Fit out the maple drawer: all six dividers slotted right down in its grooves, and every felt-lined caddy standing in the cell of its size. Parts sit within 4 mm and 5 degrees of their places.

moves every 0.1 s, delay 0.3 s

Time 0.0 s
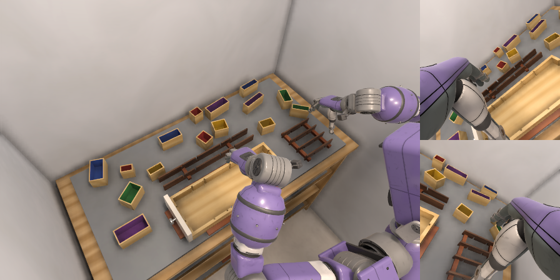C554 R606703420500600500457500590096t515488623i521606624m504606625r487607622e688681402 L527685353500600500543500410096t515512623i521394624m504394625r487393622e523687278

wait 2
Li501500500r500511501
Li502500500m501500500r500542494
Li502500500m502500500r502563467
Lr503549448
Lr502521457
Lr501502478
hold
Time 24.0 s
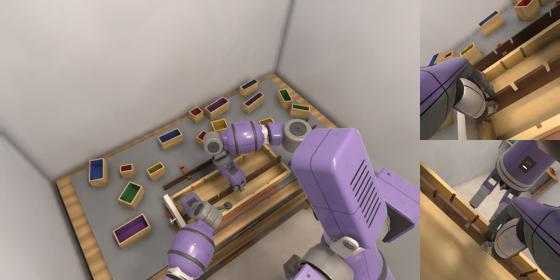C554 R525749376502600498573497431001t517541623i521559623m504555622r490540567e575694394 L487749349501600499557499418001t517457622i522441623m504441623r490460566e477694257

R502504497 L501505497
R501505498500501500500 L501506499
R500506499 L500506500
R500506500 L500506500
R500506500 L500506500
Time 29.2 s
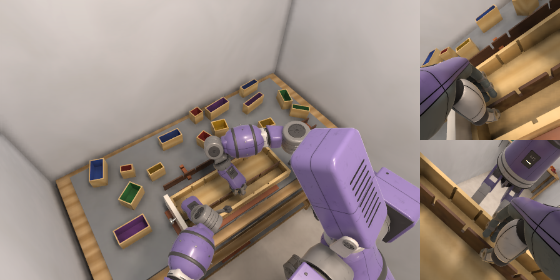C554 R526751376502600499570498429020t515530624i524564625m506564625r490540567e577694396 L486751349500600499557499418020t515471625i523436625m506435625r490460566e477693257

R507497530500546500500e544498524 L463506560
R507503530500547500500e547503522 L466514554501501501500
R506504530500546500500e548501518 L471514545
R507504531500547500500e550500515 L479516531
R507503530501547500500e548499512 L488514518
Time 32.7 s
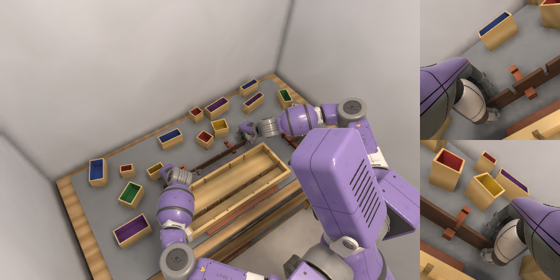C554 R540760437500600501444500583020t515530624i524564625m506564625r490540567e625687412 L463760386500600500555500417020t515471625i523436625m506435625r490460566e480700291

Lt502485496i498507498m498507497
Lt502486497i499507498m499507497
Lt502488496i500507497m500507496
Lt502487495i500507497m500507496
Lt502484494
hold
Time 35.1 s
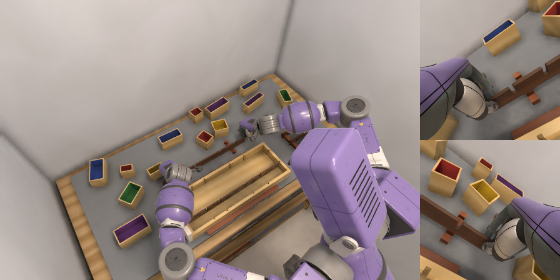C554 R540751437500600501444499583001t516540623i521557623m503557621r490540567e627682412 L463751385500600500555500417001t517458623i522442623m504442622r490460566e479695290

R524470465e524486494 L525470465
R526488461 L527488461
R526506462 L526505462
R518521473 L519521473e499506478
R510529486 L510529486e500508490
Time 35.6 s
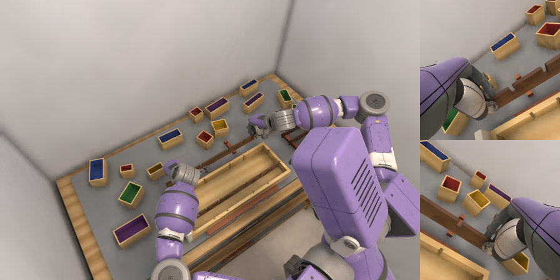C554 R550735422500600501444499583001t516540623i521557623m503557621r490540567e639675409 L473735371500600501555501417001t516458623i522442623m504442622r490460566e476688275

R503527495 L504527495
R501518498 L501519498
R501510499 L501510499
hold
R500500500
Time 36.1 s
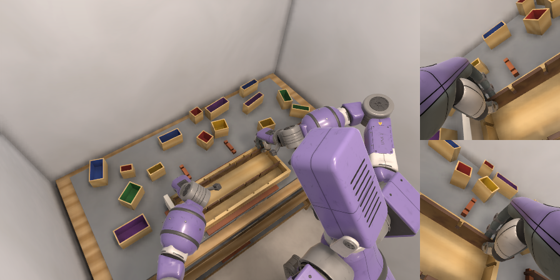C554 R555746415500600501444500583001t516540623i521557623m503557621r490540567e641680409 L478746363500600500555500417001t516458623i522442623m504442622r490460566e476692269

hold
L500500500
R500501499 L501502499
R501503497499500499500 L501503497499499500500
R501504497 L501504497
R500504498 L501504498
R500504500 L501504499
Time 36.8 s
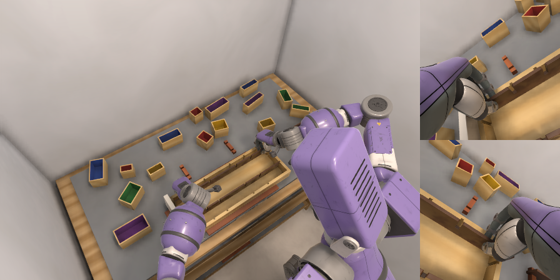C554 R555747414500600500444500583001t516540623i521557623m503557621r490540567e641681410 L479748363500600500556500417001t516458623i522442623m504442622r490460566e476693268

R500504500 L500503500
R500502501
R499501501 L499501501
R498501502 L499501502
R498501503 L498502503
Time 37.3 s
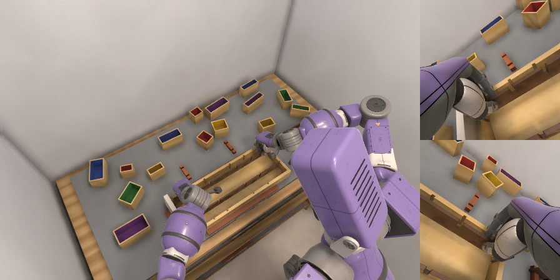C554 R555749414501600500444501583001t516541623i521557623m503557621r490540567e641681410 L479749362500600499556499417001t516458623i522442623m504442622r490460566e476693268

R498501503 L498502503
R498501503 L498501503
hold
R500502500 L500501500
R501503498 L501503498
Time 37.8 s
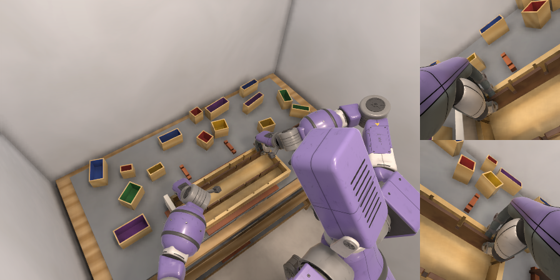C554 R555750415501600499444501583001t516540623i521557623m503557621r490540567e640681410 L478750363500600499556499417001t516458623i522442623m504442622r490460566e476693269

R502505498 L501505498
R501506498 L501506498
R501506499 L501506499
R500506499 L500506499
R500506500 L500506500
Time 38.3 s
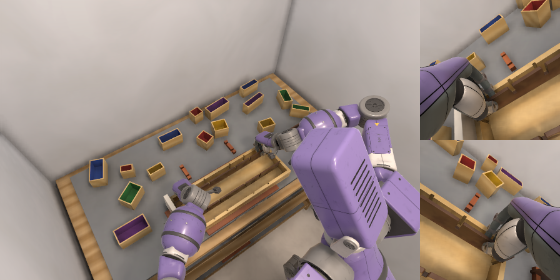C554 R555751414501600500444501583001t516540623i521557623m503557621r490540567e640682410 L478751363500600499556499417001t516458623i522442623m504442622r490460566e476694269

R500506500 L500506500
R500506500 L501506500
R500506500 L500506500
R500505500 L500506500
R500505500e498498501 L500506500
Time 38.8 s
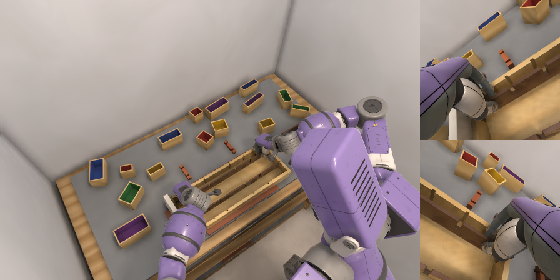C554 R555754414501600500444501583001t516540623i521557623m503557621r490540567e640684410 L479754363500600499556499417001t516458623i522442623m504442622r490460566e476696269

R500506500 L500506500
R500506500 L500506500e500500502
R500506500 L500505500
R500506500 L500505500
R500506500 L500506500
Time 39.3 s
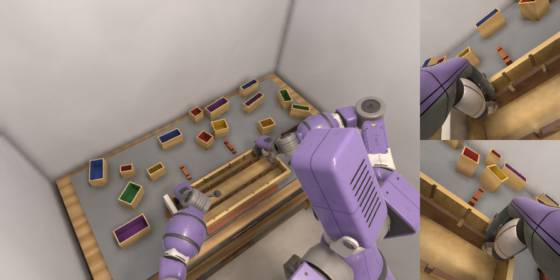C554 R555757414501600500444501583001t516540623i521557623m503557621r490540567e639684411 L479757362500600499556499417001t516458623i522442623m504442622r490460566e476697269

R500506500 L500506500
hold
hold
Lt499506500i500497500m500497500
Lm500495501
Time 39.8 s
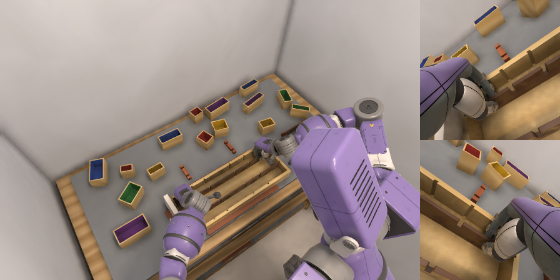C554 R555760414501600500444501583001t516540623i521556623m503556621r490540567e638685411 L479760363500600499556500417001t516458623i522442623m504442622r490460566e476698269

Lt500506500i499496500m500495501
Lt499508500i499498500
Lt499505500i500501500m500496502
Lm500498502
Lm500499501
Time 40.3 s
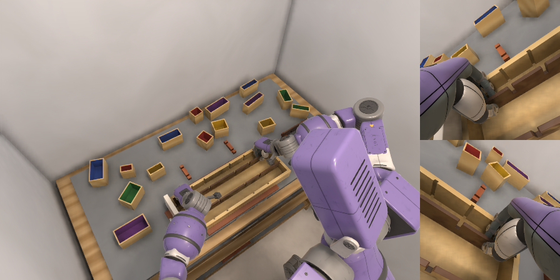C554 R555760414501600500444501583001t516540623i521556623m503556621r490540567e638685411 L479760362500600499556500417010t516464623i522438623m504439622r490460566e476698269

Lt500500501m500501501
Lm500502500
Lm500502499
Lm500502498
Lm500500498
Rt499496500i500502500m500502500
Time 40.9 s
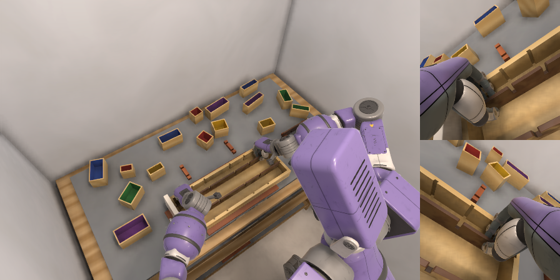C554 R555760414501600500444501583001t516540623i521556623m503556621r490540567e638685411 L479760362500600499556499417013t515468624i522440623m504441622r490460566e476698269

Rt500493500i500502501m500502501 Lm500498500
Ri500503501m500503502 Lm500497501
Rt500492500i500501501m500501502 Lm500497502
Rt499494500i500499500
R500501500t499497500m501499500 Lm500499502
Rt499500500m501498499
Rm500498498
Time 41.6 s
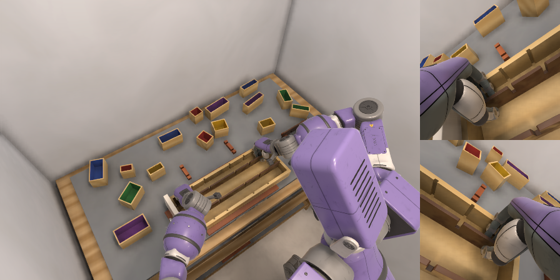C554 R555760414501600500444501583012t515532623i521559624m503558623r490540567e638685411 L479760362500600499556499417013t515468624i522440623m504440622r490460566e476698269

Lm500500499
Rt500501500m499498498
Lm500499499
Lm500499499
hold
R500499500m501499500 L500499500m500498500
R500492500 L500493500m500498501
R501483500 L499483500m500498502
R504471501m501498500 L498471499t500501500i500502500m500502501
R510464502 L494461495500499499500t499502500i499503500m500504500
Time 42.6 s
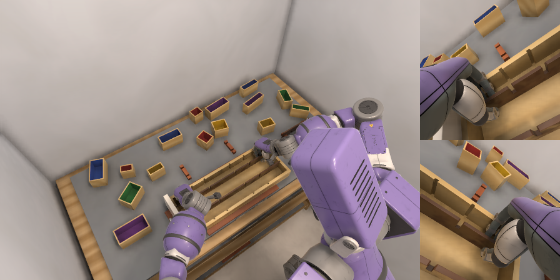C554 R555760414501600500444501583012t515531623i521558624m503557622r490540567e638685411 L479760362500600499556499417013t515468624i522440623m504440621r490460566e476698269

R529465506500499500500t500499501i500498500m500499501 L483453487500497499500t499503500i499503500m500504500e500478483
R548473509500498500500t500498501i500497500m500499501 L471451478500496500500i499503500m500504500e502477477
R562487512500497500500t499498501i500497500m500499501 L461456470500494500500i500503500
R567498513500497500500t499498501i499497500m500499501 L455464466500493500500t500501501i500503500m500501501
R568507513500497500500i499497500e569540451 L457478466500493500500i500503500
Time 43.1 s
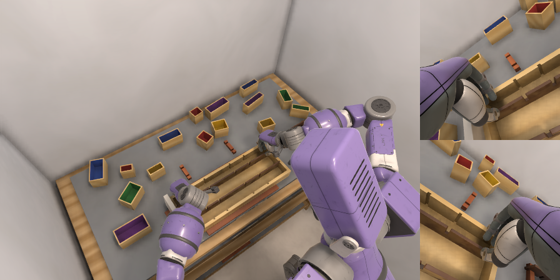C554 R563745416501600500443501582011t514530623i521557624m504556622r490540567e655682406 L474742359501600500558499419013t514471624i521443623m504442623r490460566e476689263

R567507514500498500500t500499500m500500501e560542444 L462482471500494501500t500501500i500501500m500499501e504496478
R569509514499498500500i500500501m500501502e550540440 L472492478500495500500i500500501m500499502
R566508514500497500500e538533441 L482498487500497500500i500499501
R560511512i501502501e526525449 L491504494i500499501
R549511510500498499500i500502501 Li500498501
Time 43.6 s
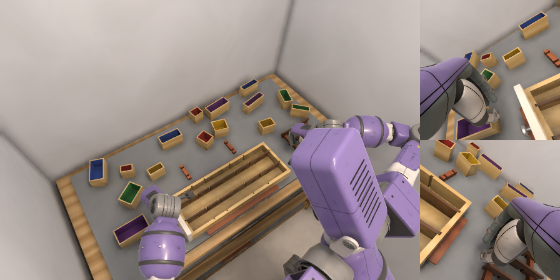C554 R597745422500600500439500580011t514528624i520553624m504555624r490540567e688700380 L453727343500600500567500426012t514472624i521447623m504444624r490460566e478686250

R535513507i500502501 Li500498501
R521512504
R509508502
hold
R500500500
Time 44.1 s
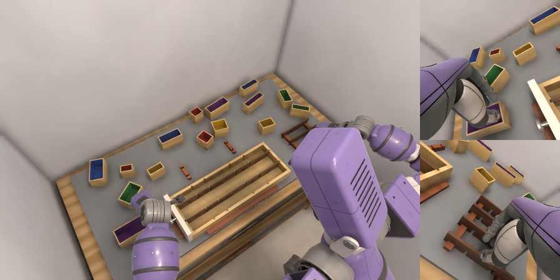C554 R622750427500600500437500577013t514528624i521556626m504556626r490540567e696708361 L450728341501600500568499427014t514472624i521444625m504443626r490460566e479686249

hold
Rt501503501i503507500m502507500
R499504500t501502501i503508500m502509500
R499508500500499500500t501501500m502507500
R499513500
R500517500e500503499
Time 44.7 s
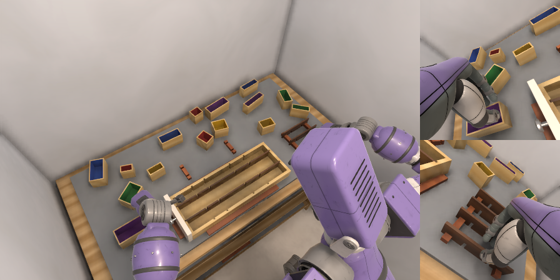C554 R624752427500600500437500578015t514529625i522559626m505560625r490540567e696708361 L450728341501600500568499427014t514472624i521444625m504443626r490460566e479686249

R500517500e501503498
R500513500e500503499
R500507500 L500500500
R500503500
hold
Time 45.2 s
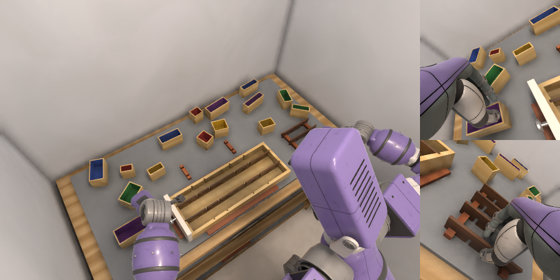C554 R623759427500600500436500577020t515529624i524564626m506564626r490540567e696708361 L450728341501600500568499427014t514472624i521444625m504443626r490460566e479686249

hold
Rt500506500i498497500m498496500
Rt502513497i498493498m498493497
Rt502514497i498493498m499493497
Rt502513496i499493497m500493496
Rt502512496i499493497m500493496
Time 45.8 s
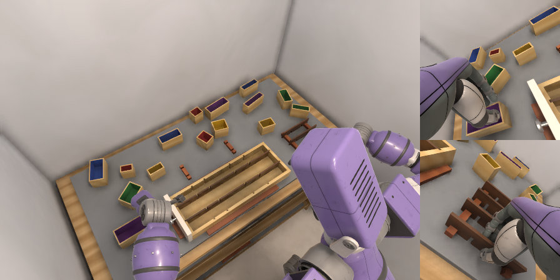C554 R623760427500600500436500577014t515533624i523562626m505562625r490540567e696709361 L450728341501600500568499427014t514472624i521444625m504443626r490460566e479686249

Rt502514495
Ri500493497m500493496
hold
hold
R500491500
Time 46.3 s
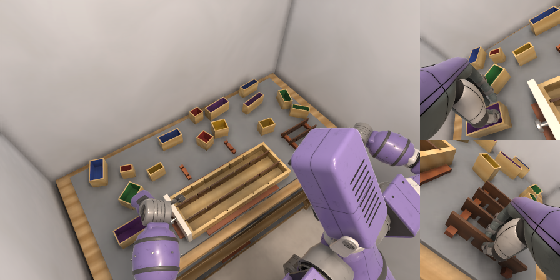C554 R623760427500600500436500577001t516541623i521558624m504556622r490540567e696709361 L450728341501600500568499427014t514472624i521444625m504443626r490460566e479686249

R499480500
R495467498501498500500e499498503
R487460493500496500500e498497508
R472462485500490500500e494493518
R457472478499485500500e490488528
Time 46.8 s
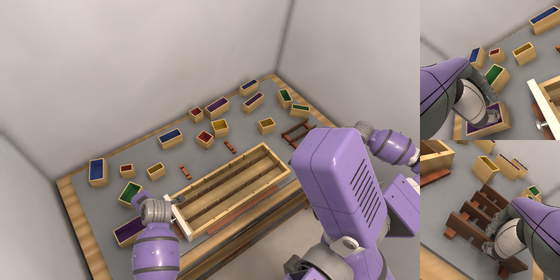C554 R623755427500600500436500577001t517541623i522558624m504556622r490540567e696708361 L450728341501600500568499427014t514472624i521444625m504443626r490460566e479686249

R447484473500481500500e484485535
R444494472500480500500e481482538
R443500471499480501500e477479540
R443501470499480501500e470477542
R443501470499479501500
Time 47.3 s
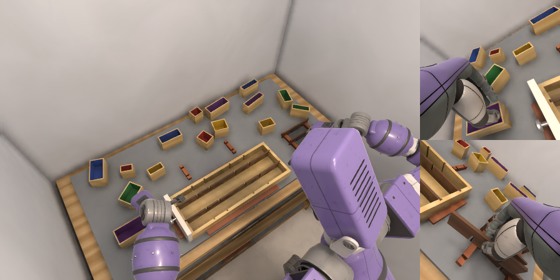C554 R605740417500600500420500560001t517541623i522558624m504556622r490540567e691702375 L450728341501600500568500427014t514472624i521444625m504443626r490460566e479686249

R444501472500480501500
R443502471499480501500
R443501471499480501500
R443501471499480501500e440475532
R442501471500479501500e434475526
